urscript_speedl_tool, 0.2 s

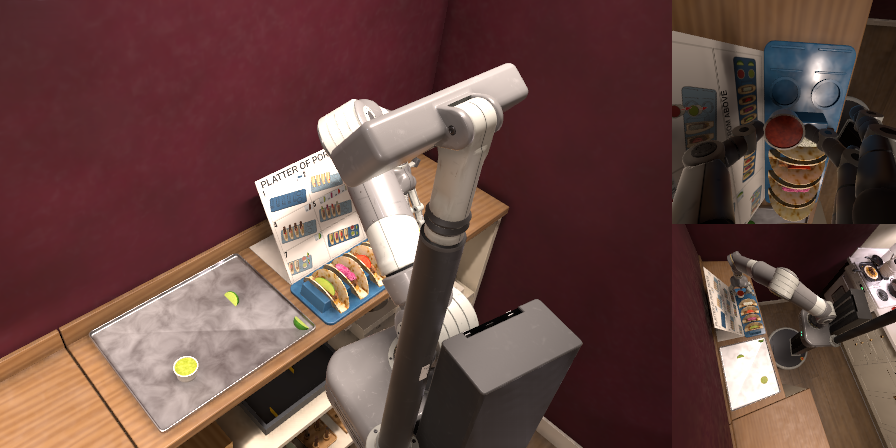R 208 1088 1269, 0 100 -1, 68 -1 -73, 49, tips 0 -37 176, 30 95 176, 0 35 178, -30 103 173. Base. Camera 2083, 4 67 75, 100 -5 0

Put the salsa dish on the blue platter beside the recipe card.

speedl(in_tool([0.129, 0.002, 0.083, 0.00, 0.00, 0.00]), a=5)
rq_move(198)
set_thumb([0.000, 0.000, 0.000])
set_index([0.000, 0.000, 0.000])
set_middle([0.000, 0.000, 0.000])
set_ring([0.000, 0.000, 0.000])
set_base([0.000, 0.000, 0.00])
